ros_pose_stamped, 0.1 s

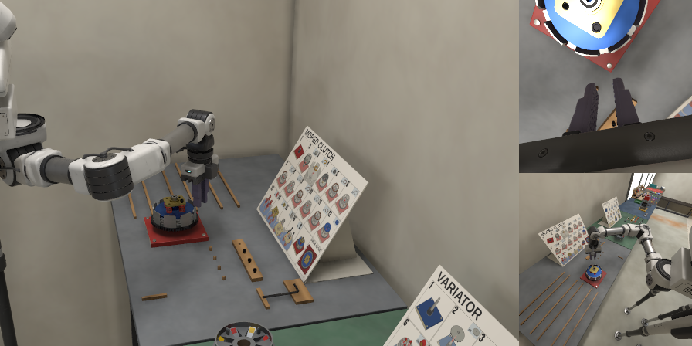R 685 -42 124, -1 1 -100, 72 70 0, 20. Base. Camera 347 -1602 903, 28 87 -40, 95 -30 3
pose: {position: {x: 0.6850, y: -0.0415, z: 0.1239}, orientation: {x: -0.390, y: -0.921, z: -0.003, w: 0.005}}
gripper: {position: 0.0200}
base: {forward: 0.0000, left: 0.0000, turn_left: 0.000}

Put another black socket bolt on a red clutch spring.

pose: {position: {x: 0.7229, y: -0.0897, z: 0.1019}, orientation: {x: -0.389, y: -0.921, z: -0.001, w: 0.003}}
base: {forward: 0.0002, left: 0.0000, turn_left: 0.000}
